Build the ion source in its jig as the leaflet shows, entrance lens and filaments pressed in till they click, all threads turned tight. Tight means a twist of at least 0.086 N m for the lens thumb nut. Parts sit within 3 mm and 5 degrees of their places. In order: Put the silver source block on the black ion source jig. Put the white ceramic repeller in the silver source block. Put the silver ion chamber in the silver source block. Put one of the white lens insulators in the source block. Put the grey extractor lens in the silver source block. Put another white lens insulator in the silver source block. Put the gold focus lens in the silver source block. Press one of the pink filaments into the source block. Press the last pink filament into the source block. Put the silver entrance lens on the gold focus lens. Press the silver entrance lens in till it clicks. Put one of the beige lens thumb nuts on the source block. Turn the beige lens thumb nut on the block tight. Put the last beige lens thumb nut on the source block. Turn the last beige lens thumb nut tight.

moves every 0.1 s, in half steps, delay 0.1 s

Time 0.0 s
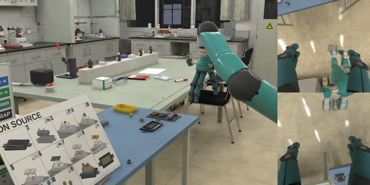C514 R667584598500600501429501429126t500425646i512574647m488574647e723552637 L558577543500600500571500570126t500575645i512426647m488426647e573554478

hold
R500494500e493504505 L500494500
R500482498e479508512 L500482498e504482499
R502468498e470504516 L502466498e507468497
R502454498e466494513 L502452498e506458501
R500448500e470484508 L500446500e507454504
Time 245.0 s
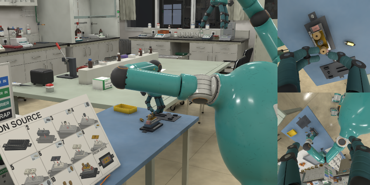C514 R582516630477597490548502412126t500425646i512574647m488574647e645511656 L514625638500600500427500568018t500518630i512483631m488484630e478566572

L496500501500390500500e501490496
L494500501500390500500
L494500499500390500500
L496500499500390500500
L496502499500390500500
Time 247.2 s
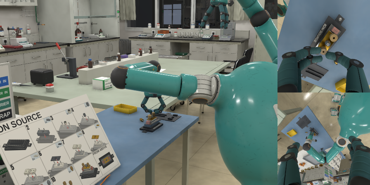C514 R582516630477597490548502412126t500425646i512574647m488574647e645511656 L514625638500600500402500518008t500513629i512486631m488490629e478565572

L504500499500610500500t500494497m500503499
L505502497500610500500t500493497i500509496
L503502497500612500500t500493496m500503499
L501502494500612500500t500492496i500510495
L501502494500610500500t500493497i500509496e501496496
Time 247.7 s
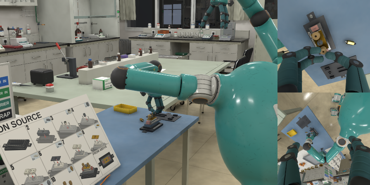C514 R582516630477597490548502412126t500425646i512574647m488574647e645511656 L515625638500600500465500594005t500512629i512486631m488494628e478566572

L499502496500608500500t500494497m500500501
L497502495500610500500t500495498i500508497m500499501
L497502495500610500500t500496498m500498501
L497502495500610500500t500497498i500507497
L495502497500610500500m500498501
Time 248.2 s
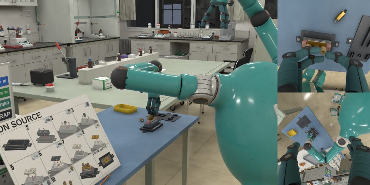C514 R582516630477597490548502412126t500425646i512574647m488574647e645511656 L515625636500600500561500580005t500512630i512485631m488494629e478566571

L494502499500610500500t500498499e501496496
L494502499500610500500
L494502501500610500500t500497499
L494502501500608500500
L493502503500610500500
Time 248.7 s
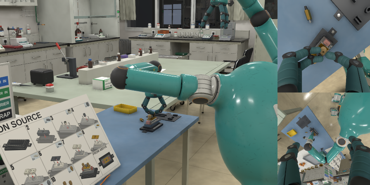C514 R582516630477597490548502412126t500425646i512574647m488574647e645511656 L514625635500600500600500490006t500512630i512486631m488492629e478566570

L493502503500610500500e502494500
L495502505500608500500
L495502505500610500500t500496498i500507496
L497502505500610500500
L498502508500608500500
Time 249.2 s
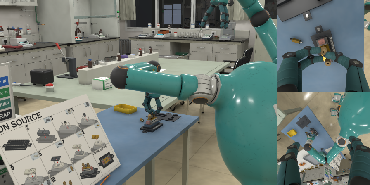C514 R582516630477597490548502412126t500425646i512574647m488574647e645511656 L512625636500600500544500410006t500513630i512486631m488492629e478566570

L498502508500610500500
L499502506500594500500
L499502504500552500500
L500502502500516500500i500507496m500500499
hold
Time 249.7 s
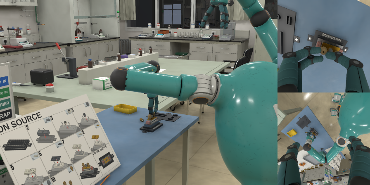C514 R582516630477597490548502412126t500425646i512574647m488574647e645511656 L512625637500600500473500404006t500513630i512486631m488492629e478567570

hold
L500500502t500497499i500505498
L500498502t500499500i500501500m500500501
L500496502500482500500t500501500i500499500m500499501
L500496498500442500500t500503500i500497500m500497501
L501498496500406500500t500504500i500495500m500496500
L503500495500392500500t500504500i500496500m500494500e500490492
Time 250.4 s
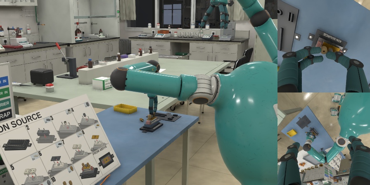C514 R582516630477597490548502412126t500425646i512574647m488574647e645511656 L512625637500600500501500400010t500515630i512485631m488491629e478567570

L503500497500390500500i500498500m500494501
L503500497500392500500t500502499i500500499m500495501
L503502497500392500500t500501499
L505500497500390500500
L505500497500388500500
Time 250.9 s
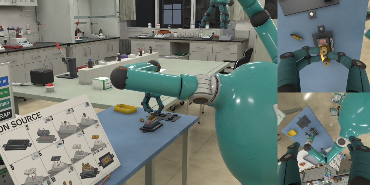C514 R582516630477597490548502412126t500425646i512574647m488574647e645511656 L513625636500600500585500447018t500518629i512483631m488484630e478566570

L504500499500390500500
L504500501500392500500e502492502
L505500503500390500500
L503498503500390500500
L503500503500390500500
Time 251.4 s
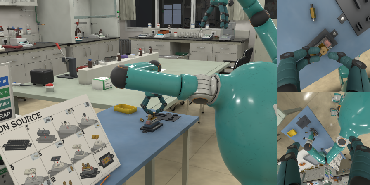C514 R582516630477597490548502412126t500425646i512574647m488574647e645511656 L514625636500600500590500544018t500518629i512483630m488484630e478565571

L503500503500390500500
L503500505500390500500
L501500506500390500500
L499500506500392500500
L499500504500390500500
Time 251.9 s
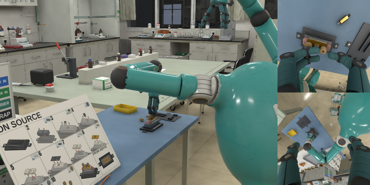C514 R582516630477597490548502412126t500425646i512574647m488574647e645511656 L515625637500600500509500600018t500518629i512483630m488484630e478566572

L499500504498390500500e501492504
L497500503498390500500
L497500503500390500500
L495502503500390502500
L495500503500390502500
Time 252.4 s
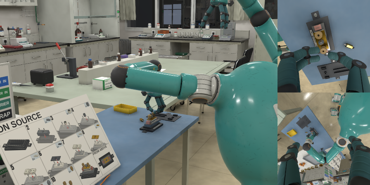C514 R582516630477597490548502412126t500425646i512574647m488574647e645511656 L514625638500600500420500561018t500518629i512483630m488484630e478565573

L496500501500390500500
L494500499500390500500
L495500497500392500500
L497502497500390500500
L497504497500406500500
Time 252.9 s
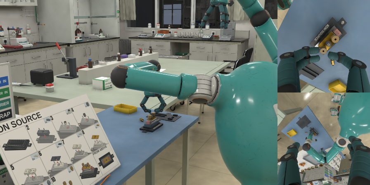C514 R582516630477597490548502412126t500425646i512574647m488574647e645511656 L513625638500600500407500464018t500518629i512483630m488484630e478565572

L498502500500450500500
L500500500500484500500
hold
hold
hold
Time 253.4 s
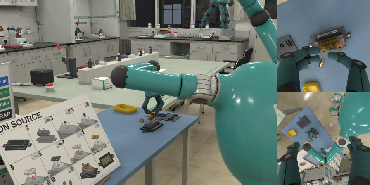C514 R582516630477597490548502412126t500425646i512574647m488574647e645511656 L513625638500600500423500436018t500518629i512483630m488484630e478565571

Lt500494500i500505500m500504500
L500502500
Lm500504500
Lt500497500i500504500m500504500
Lt500497498i500503498m500502499
Lt500492494i500508495m500506496
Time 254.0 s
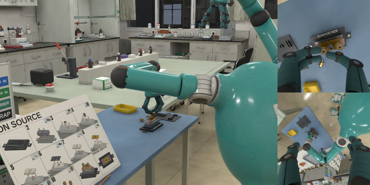C514 R582516630477597490548502412126t500425646i512574647m488574647e645511656 L513625638500600500423500436009t500513630i512486631m488489630e478565571

Lt500489492i500511494m500508495
Lt500490493i500510495m500506497
L502500500500518500500t500489494i500512495m500504499
L503500503500558500500t500490494i500511495e501496504
L505500503500594500500t500491495i500510496m500500501
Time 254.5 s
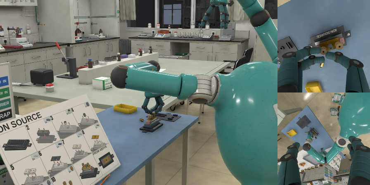C514 R582516630477597490548502412126t500425646i512574647m488574647e645511656 L513625638500600500413500452004t500512629i512486631m488496626e478565572

L505500503500608500500t500493496i500509496m500498502
L506502501500610500500t500494496i500508496m500497502
L506502499500612500500t500495497i500507497m500497502
L506502499500610500500t500496497m500497501
L505502497500610500500t500497498m500498501
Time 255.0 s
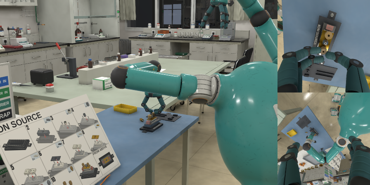C514 R582516630477597490548502412126t500425646i512574647m488574647e645511656 L514625638500600500412500548006t500513630i512486631m488493628e478566573

L505500497500610500500i500506498e500494498
L503500497500610500500i500506497
L503500497500610500500t500496497
L501502496500612500500
L501500496500612500500t500495497i500507497m500501500
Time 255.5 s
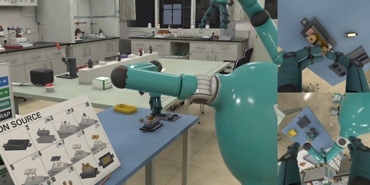C514 R582516630477597490548502412126t500425646i512574647m488574647e645511656 L515625637500600500495500600007t500513629i512486631m488492629e478566572

L499500496500608500500i500508497
L497500495500610500500
L497500497500610500500
L497500497500610500500
L497500497500610500500e500494492
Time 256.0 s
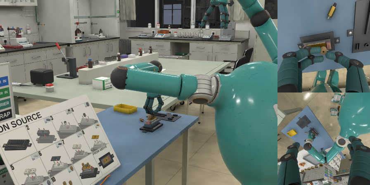C514 R582516630477597490548502412126t500425646i512574647m488574647e645511656 L514625636500600500582500558006t500513630i512486631m488493629e478566571

L496500499500610500500i500507497
L494500501500610500500t500496498
L494500501500612500500m500499500
L495500503500610500500
L495502503498610500500
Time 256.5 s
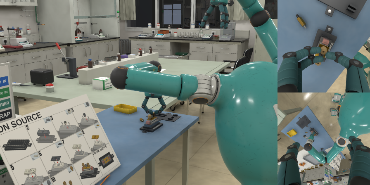C514 R582516630477597490548502412126t500425646i512574647m488574647e645511656 L513625635499600500592501461006t500513630i512486632m488493629e478566570

L497502505498610500500e500496502
L497502505500610500500
L497500505500610498500
L499502506500610498500
L501502506500610500500
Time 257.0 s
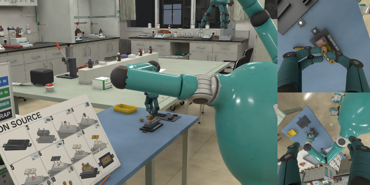C514 R582516630477597490548502412126t500425646i512574647m488574647e645511656 L512625636500600500516500401007t500513630i512487631m488492629e478565570

L501500506500594500500
L501500504500552500500
L502502502500516500500
hold
hold
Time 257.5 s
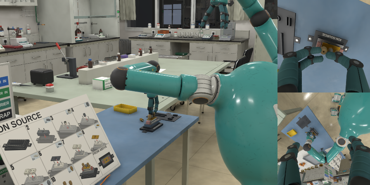C514 R582516630477597490548502412126t500425646i512574647m488574647e645511656 L512625637500600500472500404007t500513630i512487632m488492629e478566570

L500500500t500497499i500504498
L500498500t500499500i500501500
L500496500500482500500t500501500i500499500m500499500
L500496498500442500500t500503500i500497500m500497500
L501498496500406500500t500504500i500495500m500495500
L503500495500392500500t500505500m500494501
L503500495500390500500t500503499i500498499m500494501
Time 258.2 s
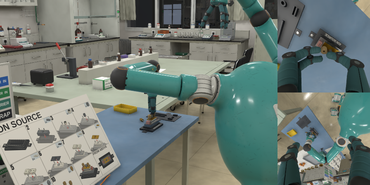C514 R582516630477597490548502412126t500425646i512574647m488574647e645511656 L512625637500600500520500402013t500516630i512484632m488489629e478566570

L503500497500390500500e501490496
L503500497500390500500m500497501
L505500497500390500500
L504502499500392500500
L504500501500390500500
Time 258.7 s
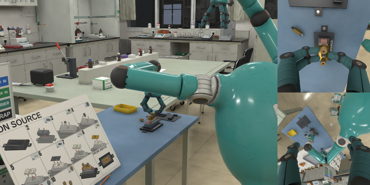C514 R582516630477597490548502412126t500425646i512574647m488574647e645511656 L513625636500600500594500465018t500518629i512483631m488484630e478565570

L504500501500388500500
L506500501500390500500
L506500501500392500500
L503500503500390500500e502496509
L503500505500388500500
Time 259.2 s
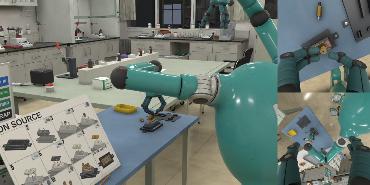C514 R582516630477597490548502412126t500425646i512574647m488574647e645511656 L515625636500600500579500561018t500519629i512483631m488484630e478565571

L501500504500390500500
L501500504500390500500
L499500506500390500500
L499500506500390500500
L499500504500390500500
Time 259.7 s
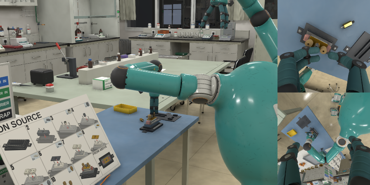C514 R582516630477597490548502412126t500425646i512574647m488574647e645511656 L515625637500600500490500599018t500519629i512483631m488484630e478566572

L497500503500390500500e502496502
L497500503500390500500
L495500503500388500500
L496500501500390500500
L496500501500390500500
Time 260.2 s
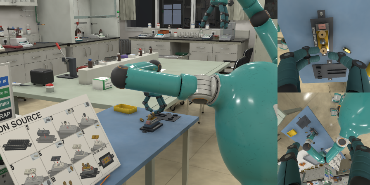C514 R582516630477597490548502412126t500425646i512574647m488574647e645511656 L514625638500600500410500543018t500519629i512483631m488484630e478565572

L494500499500390500500e501490494
L494500499500390500500
L496502499500390500500
L497504497500408500500
L498502498500448500500
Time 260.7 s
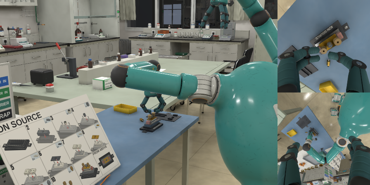C514 R582516630477597490548502412126t500425646i512574647m488574647e645511656 L513625638500600500415500447018t500519629i512483631m488484630e478564571

hold
L500500500
hold
hold
Lt500494500i500505500m500505500
hold
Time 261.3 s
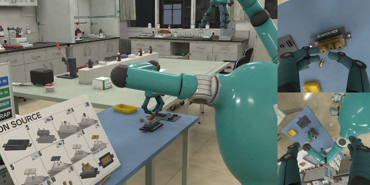C514 R582516630477597490548502412126t500425646i512574647m488574647e645511656 L513625638500600500423500436017t500518629i512483631m488484630e478564571

L500502500i500505500
Lt500497500i500505500m500503500
L502500500500516500500t500499499i500502499
L502500500500560500500t500494496i500506496m500505497
L503502503500596500500t500490492i500510493m500508495
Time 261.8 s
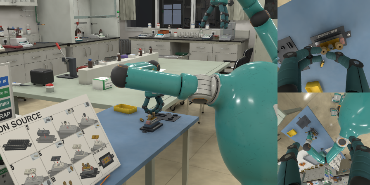C514 R582516630477597490548502412126t500425646i512574647m488574647e645511656 L513625638500600500412500452008t500513629i512487631m488490630e478564571

L505500503500608500500t500491494i500509495m500506496
L506500501500612500500t500491494i500510495m500504498e501500506
L506500501500612500500t500492495m500501500
L506500499500612500500t500492496i500509496m500500501
L506500499500614500500t500493496m500499501
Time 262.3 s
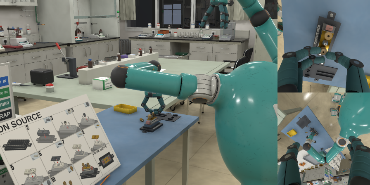C514 R582516630477597490548502412126t500425646i512574647m488574647e645511656 L514625638500600500413500550005t500513629i512486631m488496626e478565572

L507500497500612500500t500494497i500508497m500498502
L505500497500612500500t500495497i500507497
L505500495500612500500t500496497m500498501e502496500
L503500495500614500500t500497498i500506497m500498501
L501500494500612500500
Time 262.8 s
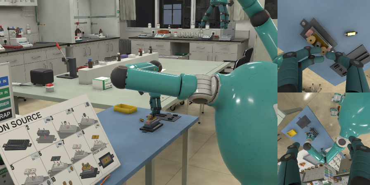C514 R582516630477597490548502412126t500425646i512574647m488574647e645511656 L515625637500600500499500600006t500513629i512486631m488493628e478565572

L501500496500612500500
L499500496500612500500
L499500496500614500500
L497500495500612500500
L497500497500612500500e501492494
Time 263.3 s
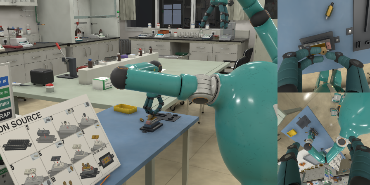C514 R582516630477597490548502412126t500425646i512574647m488574647e645511656 L514625636500600500585500552006t500513629i512486631m488493629e478566571

L497500497500612500500
L496500499500612500500
L494500499500612500500
L494500501500612500500
L496500501500612500500
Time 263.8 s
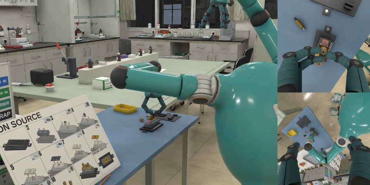C514 R582516630477597490548502412126t500425646i512574647m488574647e645511656 L513625636500600500589500454006t500513629i512486631m488493629e478565569

L495500503500612500500
L497500503500594500500
L498500502500554500500
hold
hold
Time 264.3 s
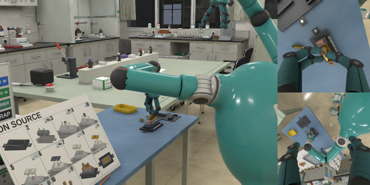C514 R582516630477597490548502412126t500425646i512574647m488574647e645511656 L513625636500600501542500409006t500513629i512487631m488493629e478566570

Lt500496498i500506498m500501500
L498498500t500498499i500502499m500501500
L500494500500498500500t500501500i500499500m500499500
L502494498500464500500t500502500i500498500m500497500
L505496495500420500500t500504500i500496500m500496500e503490503
L507500495500394500500t500507500i500493500m500490501
L506500499500388500500i500495500m500490502
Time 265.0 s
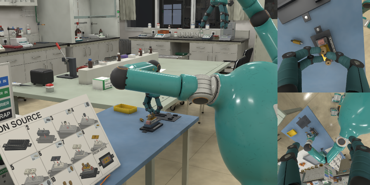C514 R582516630477597490548502412126t500425646i512574647m488574647e645511656 L513624635500600500573500432011t500516630i512484631m488490629e478565569

L506502501500388500500i500497499
L504500501500390500500
L504500501500390500500
L505500503500388500500m500499500
L505500505500388500500e502498511
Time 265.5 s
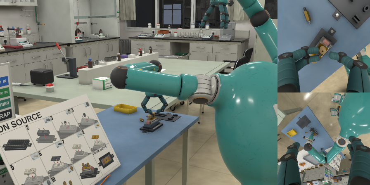C514 R582516630477597490548502412126t500425646i512574647m488574647e645511656 L515624636500600500596500528023t500521630i512480631m488481631e478566571

L503500507500390500500
L501500506500390500500
L499500506500388500500
L499500506500388500500
L499500504500388500500
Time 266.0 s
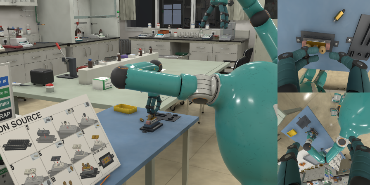C514 R582516630477597490548502412126t500425646i512574647m488574647e645511656 L515624637500600500526500597023t500521630i512480630m488481631e478566572

L497500503500388500500
L495500503500388500500e500494498
L495500503500390500500
L495500503500390500500
L494502501500388500500
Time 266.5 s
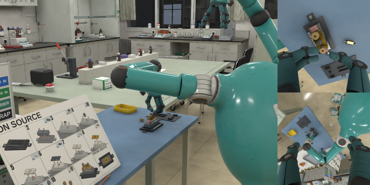C514 R582516630477597490548502412126t500425646i512574647m488574647e645511656 L514624638500600500431500572023t500521630i512480630m488481631e478565572

L494500501500388500500
L494500499500388502500
L495500497500388502500e502490498
L497500495500390500500
L497498495500392500500
